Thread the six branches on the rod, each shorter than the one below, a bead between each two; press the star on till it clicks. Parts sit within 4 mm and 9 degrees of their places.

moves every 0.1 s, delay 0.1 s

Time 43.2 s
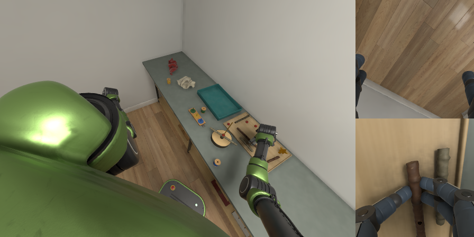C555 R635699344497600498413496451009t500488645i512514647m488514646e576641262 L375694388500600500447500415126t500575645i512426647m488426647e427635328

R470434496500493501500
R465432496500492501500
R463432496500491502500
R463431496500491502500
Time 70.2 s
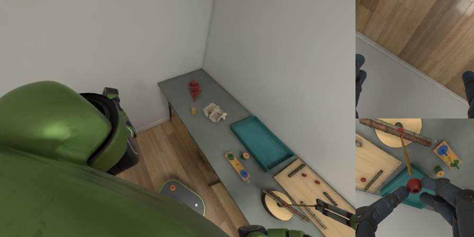C555 R640642251495589545404483521014t500484645i512516646m488513645e569654222 L376694388500600500447500415126t500575645i512426647m488426647e428635328

R500508498
R500509498
R500510498
R500512498
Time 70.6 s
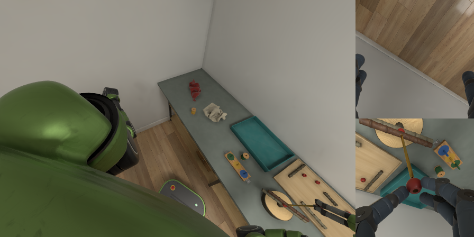C555 R640644251495589546404484521014t500484645i512516646m488513645e566654221 L376694388500600500447500415126t500575645i512426647m488426647e428635328

R500518498500500499500
R500526499
R500537499
R500546499
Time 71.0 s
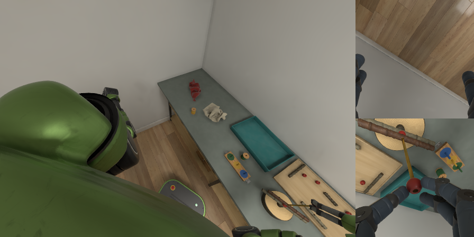C555 R640650251496589546404484521014t500484645i512516646m488513645e560655221 L376694388500600500447500415126t500575645i512426647m488426647e428635328

R500553498
R500556498
R500556498
R500554499
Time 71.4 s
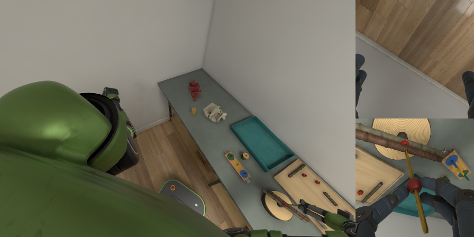C555 R640668251496589546404484521014t500484645i512516646m488513645e550655219 L376694388500600500447500415126t500575645i512426647m488426647e428635328

R500545499t500504499m500499500
R500535499t500502499i500497499m500500501
R500523499t500501500i500499500m500500501
R500514498t500499500i500501500m500501500
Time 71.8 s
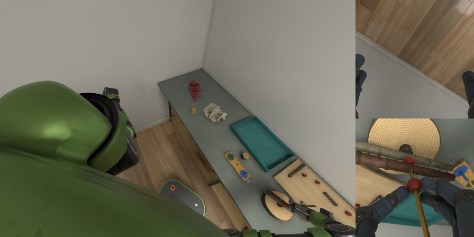C555 R640679251496589546404484521014t500484645i512516646m488513646e544655219 L376694388500600500447500415126t500575645i512426647m488426647e428635328

R500507498t500498500i500502500m500502499
Rt500496500i500503500m500504500
Rt500495500i500504500m500505500
Rt500495500i500504500m500507501
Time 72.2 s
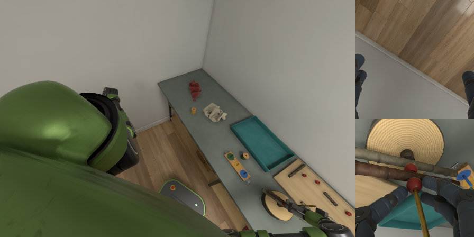C555 R640682251496589546403485521021t500480646i512520647m488516646e544655218 L376694388500600500447500415126t500575645i512426647m488426647e428635328

Rt500496500
Rm500504501
R500499498m500503500
R498497491
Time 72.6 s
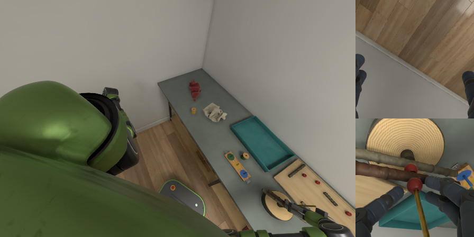C555 R640682251496589546404485521029t500476646i512522647m488521647e543655218 L376694388500600500447500415126t500575645i512426647m488426647e428635328

R497493481
R496488470500501500500
R498484464
R510481467498504500500
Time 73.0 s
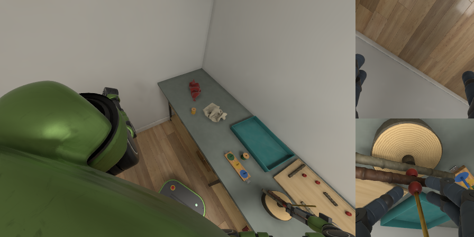C555 R639679244496589546404485522029t500476646i512522647m488523646e543655219 L376694388500600500447500415126t500575645i512426647m488426647e428635328

R525480477497506500500t500501500
R541482496495509500500t500504499i500497499m500498500
R551487515494510501500t500502500i500499500
R557491529493512501500t500503499i500497499
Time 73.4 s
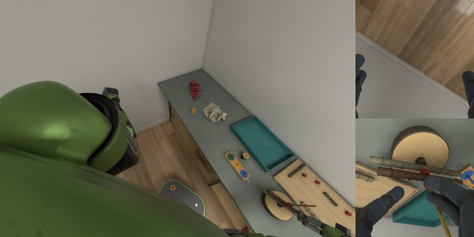C555 R648674241500591542406486530026t500478645i512521646m488522646e554655220 L376694388500600500447500415126t500575645i512426647m488426647e428635329

R559493538493512501500t500499500i500500501
R558496543492514501500
R555499547492515501500i500501500
R551504550490518502500
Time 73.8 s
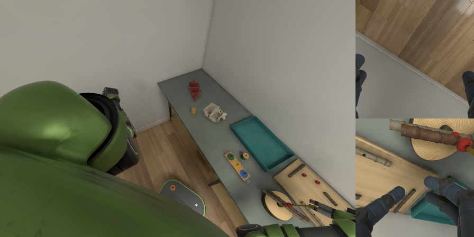C555 R666672253503594535411487544026t500478645i512521647m488521646e572653224 L375694388500600500447500415126t500575645i512426647m488426647e427635328

R546508553490519502500
R540512554489521503500
R533516554489521503500
R526520552489522504500
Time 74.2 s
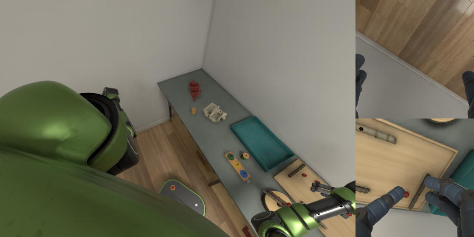C555 R680677271506598521425490565026t500478645i512521646m488521646e587646235 L375694388500600500447500415126t500575645i512426647m488426647e427635328

R520526549489522505500
R513534545490522506500
R507541540490522507500
R501544532491520506500
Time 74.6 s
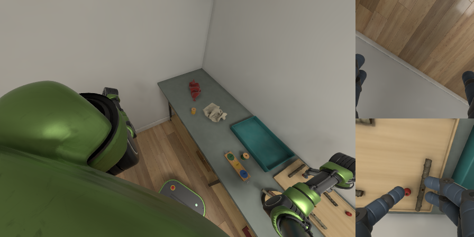C555 R685686283503599511440493580026t500478645i512521646m488521646e598637247 L375694388500600500447500415126t500575645i512426647m488426647e427635328

R497543524493517506500
R495535515495512504500
R495524509497508503500
R497513504
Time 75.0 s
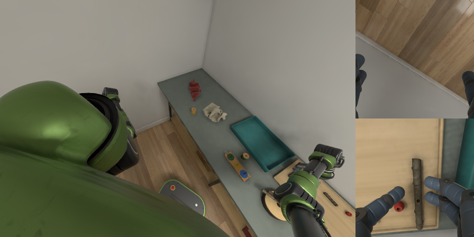C555 R683698290499600503454497589026t500478645i512521646m488521646e605628255 L375694388500600500447500415126t500575645i512426647m488426647e427635328

R498506501
hold
hold
hold
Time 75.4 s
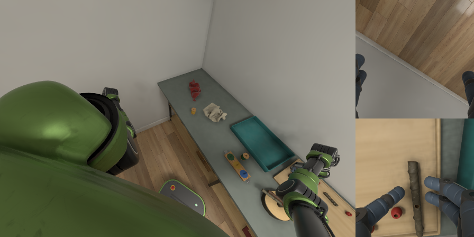C555 R683699290498600503455497589026t500478645i512521646m488521646e606627257 L375694388500600500447500415126t500575645i512426647m488426647e427635328

hold
R499504498
R499509499
R499513499
R499513499
R500513499
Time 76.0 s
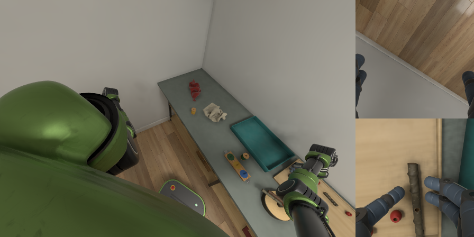C555 R683702290498600503455497589026t500478645i512521646m488521646e606626257 L375694388500600500447500415126t500575645i512426647m488426647e427635328

R500512499t500503500i500497500m500497500
R500510499t500504500i500496500m500496500
R500507499m500496500
Rt500504500i500496500m500496500
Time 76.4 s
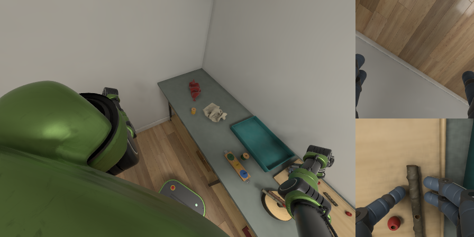C555 R683706290498600503455497589021t500480645i512519646m488518646e607625258 L375694388500600500447500415126t500575645i512426647m488426647e427635328

Rt500504500i500496500m500496500
Ri500496500m500496500
Rt500504500i500496500m500496500
Rt500504500i500496500m500496500
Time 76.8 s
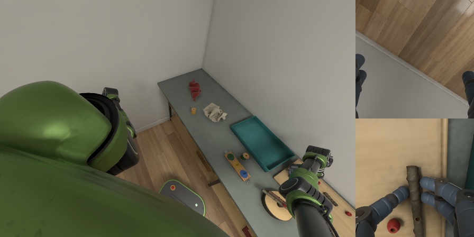C555 R683706291498600503455497589013t500484645i512514646m488514646e608625258 L375694388500600500447500415126t500575645i512426647m488426647e427635328

Rt500499500i500496500m500500501
R499501499t500502499i500498499m500498499
Rt500508496i500494497m500493497
Rt500515494i500490496m500489495
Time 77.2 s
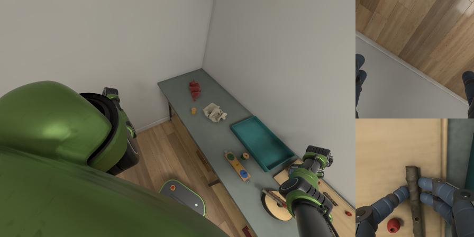C555 R683706291499600503455497589011t500484645i512513646m488513647e608625258 L375694388500600500447500415126t500575645i512426647m488426647e427635328

Rt500516493m500489495
R499498498t500514494i500490496
R499490498i500489496
R498479496500498500500
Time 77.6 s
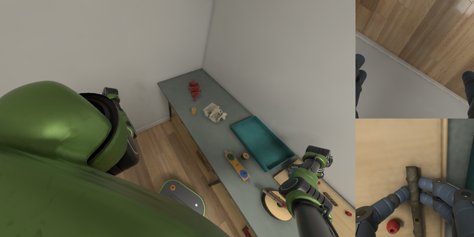C555 R683706291498600503455497589009t500487644i512512646m488512646e607625258 L375694388500600500447500415126t500575645i512426647m488426647e427635328

R495464492500493500500
R489454485500487500500
R484451479501482500500
R481454475501478500500
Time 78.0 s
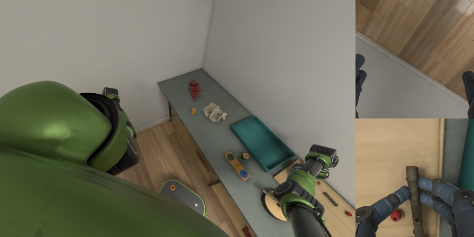C555 R681694288498600503446496584009t500487644i512512646m488512646e600633252 L375694388500600500447500415126t500575645i512426647m488426647e427635328

R480458473501476500500
R480461473500474500500
R480462473500474501500
R480463473500474501500
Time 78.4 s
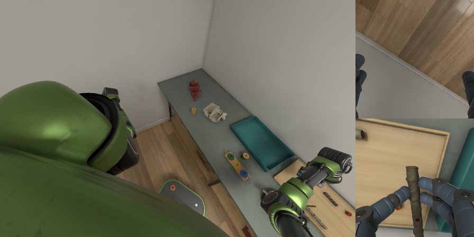C555 R676683281498600504428496570009t500487644i512512646m488512646e591642245 L375694388500600500447500415126t500575645i512426647m488426647e427635328

R481465474500476501500
R483469476500479500500
R487476482500483500500
R491483487500488500500
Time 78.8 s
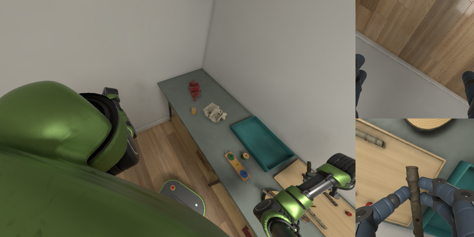C555 R669672273496600503412495548009t500487644i512512646m488512646e586646240 L375694388500600500447500415126t500575645i512426647m488426647e427635328

hold
hold
hold
hold
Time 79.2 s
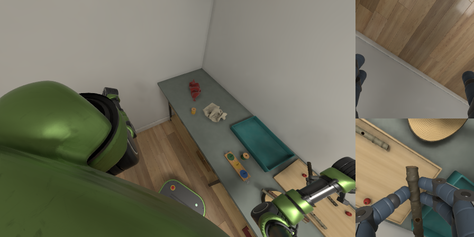C555 R668669271496600502410496542009t500487644i512512646m488512646e585646239 L375694388500600500447500415126t500575645i512426647m488426647e427635328

hold
R500500498 L500498499
Rt500513495i500488495m500489496e499495499 L500494499e500494501
Re497491498 L500489499e500489501
Re496487498 L500485499e500485501
R500500499e496487498 L500485498e500485500
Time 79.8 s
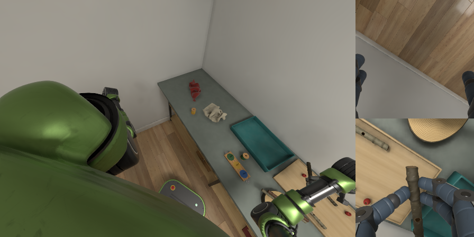C555 R668672271496600502410495542009t500486644i512512646m488512646e584647238 L375694388500600500447500415126t500575645i512426647m488426647e427635328

L500489498
hold
hold
hold
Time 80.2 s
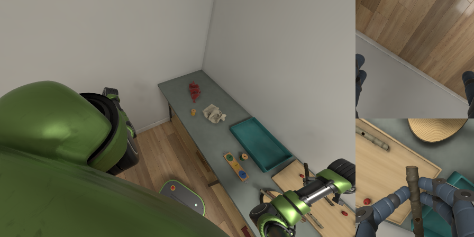C555 R668674271496600502410495542009t500486644i512512646m488512646e584647238 L375694388500600500447500415126t500575645i512426647m488426647e427635328

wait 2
R499499500 B500499500
B499498500
R498499502 B498497500
R498500502 B498496500
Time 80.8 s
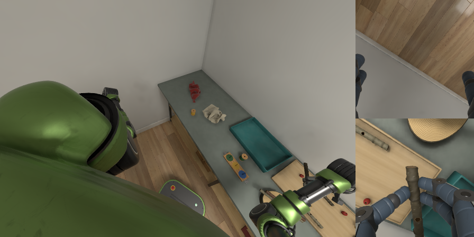C555 R668674272496600502410496542009t500486644i512512646m488512646e584647238 L375694388500600500447500415126t500575645i512426647m488426647e427635328

R497500504 B498495500
R496500505 B498495500
R496500506 B497494500
R495499507 B496493500
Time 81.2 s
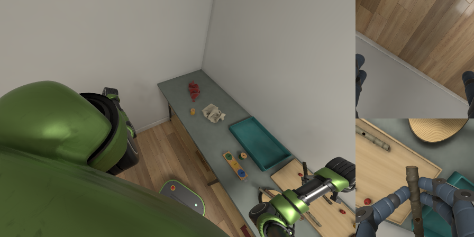C555 R667674273496600502410495542009t500486644i512512646m488512646e583647238 L375694388500600500447500415126t500575645i512426647m488426647e428635328

R494500508 B496492500
R493500509 B496492500
R492500510 B496491500
R492500512 B495490500
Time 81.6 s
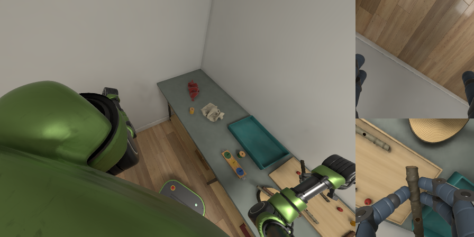C555 R665674277496600502410496543009t500486644i512512646m488512646e582647239 L375694388500600500447500415126t500575645i512426647m488426647e427635328

R492500513 B494489500
R492500513 B494488500
R491499513 B494488500
R490499514 B494487500
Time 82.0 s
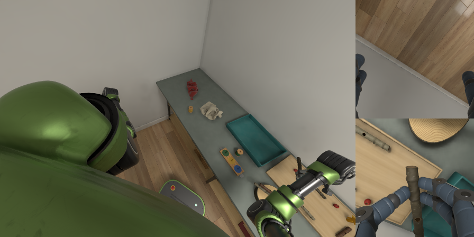C555 R663674280496600502410496543009t500486644i512512646m488512646e582647240 L375694388500600500447500415126t500575645i512426647m488426647e428635327

R490500516 B494487500
R489500517 B493486500
R489500517 B493486500
R488499517 B493485500
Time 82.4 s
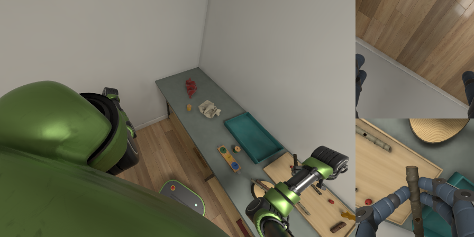C555 R659674286496600502410496542009t500486644i512512646m488512646e581647242 L375694388500600500447500415126t500575645i512426647m488426647e427635328

R489499517 B493485500
R489500518 B492485500
R488500519 B492485501
R487499519 B493484501
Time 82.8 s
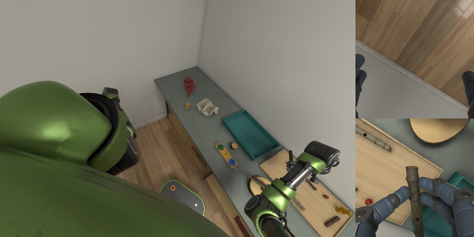C555 R655674292496600502410496543009t500486644i512512646m488512646e580647245 L375694388500600500447500415126t500575645i512426647m488426647e427635328

R487499519 B493484500
R488500520 B492484499
R488500520 B492484500
R487500519 B492484500
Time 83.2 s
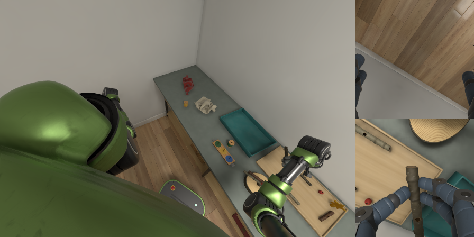C555 R651674299496600502410496542009t500486644i512512646m488512646e579646247 L375694388500600500447500415126t500575645i512426647m488426647e427635328

R487499519 B492484500
R487500520 B492484500
R487499520t500512495i500487494 B492484501
R487500519 B492484500
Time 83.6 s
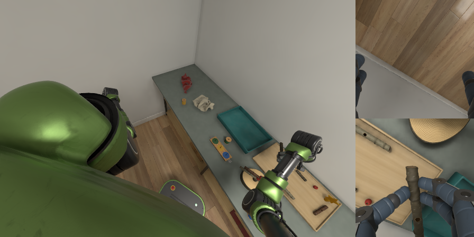C555 R648674304496600502410496543009t500486644i512512646m488512646e579645250 L375694388500600500447500415126t500575645i512426647m488426647e428635327

R487499519 B492484500
R488499518 B493485500
R488499518 B493485500
R488500518 B493485500
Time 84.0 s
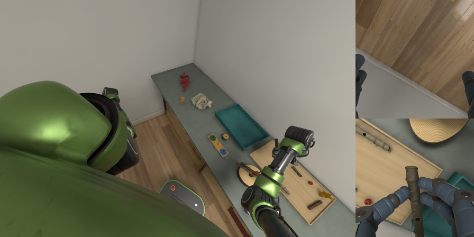C555 R644674310496600502410496543009t500486644i512512646m488512646e578644253 L375694388500600500447500415126t500575645i512426647m488426647e428635327

R489500518 B493486500
R489499516 B493487500
R489499516 B493487500
R489500515 L500499499 B494487500
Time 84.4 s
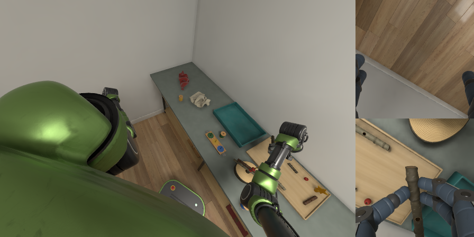C555 R640674317496600502410496543009t500486644i512512646m488512646e577643256 L375694388500600500447500415126t500575645i512426647m488426647e427635328

R490500514 B494488500
R491500514 B494488500
R492499514 B495489500
R492499512 B496490500
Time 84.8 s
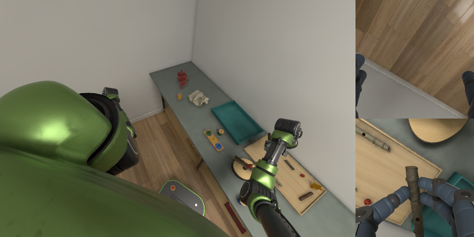C555 R637674321496600502410496543009t500486644i512512646m488512646e577642259 L375694388500600500447500415126t500575645i512426647m488426647e428635328

R493499512 B496491500
R493500511 B495491500
R493499509 B496492500
R494499508 B496493500
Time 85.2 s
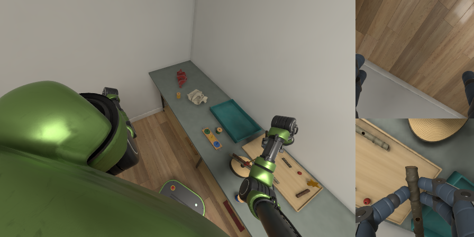C555 R635674325496600502410496543009t500486644i512512646m488512646e577641260 L375694388500600500447500415126t500575645i512426647m488426647e428635327

R495499507 B497494500
R496500507 B497494500
R496500505 B498495500
R497500504 B498496500
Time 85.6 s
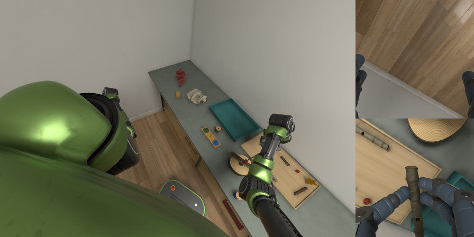C555 R633674328496600502410496542009t500486644i512512646m488512646e576641262 L375694388500600500447500415126t500575645i512426647m488426647e428635328

R497499502
R498499502 B499498500
hold
hold
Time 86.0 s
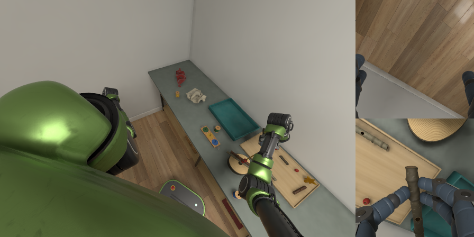C555 R632674329496600502410496543009t500486644i512512646m488512646e576640263 L375694388500600500447500415126t500575645i512426647m488426647e428635328

hold
hold
R498494494500497500500
R495488489500493500500
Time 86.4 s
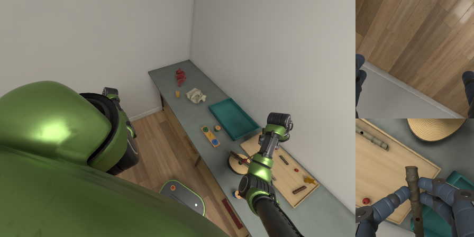C555 R632674328496600502409496541009t500486644i512512646m488512646e576640263 L375694388500600500447500415126t500575645i512426647m488426647e428635328

R491479482501487500500
R487473477501482501500
R484467474501478501500
R482465473500476501500
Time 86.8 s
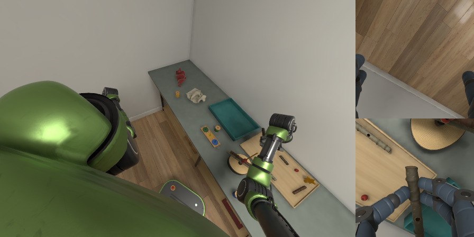C555 R629667323495600502404495527009t500486644i512512646m488512646e574644258 L375694388500600500447500415126t500575645i512426647m488426647e428635328

R481465473500475500500
R481466473500474500500
R480468472500474501500
R479471470500474501500
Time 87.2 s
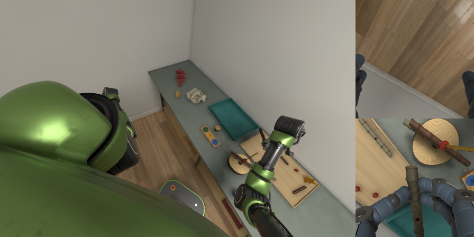C555 R623656315495600501400495500009t500486644i512512646m488512646e571647253 L375694388500600500447500415126t500575645i512426647m488426647e428635328

R478475469500474501500
R476479468500475501500
R475484467500475501500
R474488466500475501500
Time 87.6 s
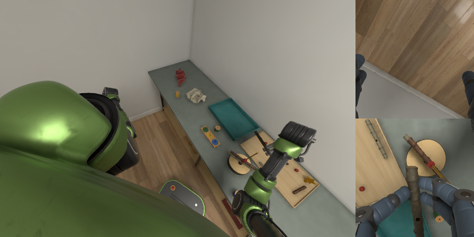C555 R616649306494600500404494473009t500486644i512512646m488512646e568650247 L375694388500600500447500415126t500575645i512426647m488426647e428635328

R476493467500476501500
R478496470500479501500
R483498476500484500500
R488500483500489500500
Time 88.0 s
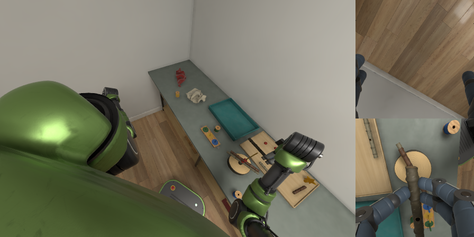C555 R608648297494600498413494450009t500486644i512512646m488512646e564652239 L376694388500600500447500415126t500575645i512426647m488426647e428635328

R493500489
R497500494500497501500
hold
hold
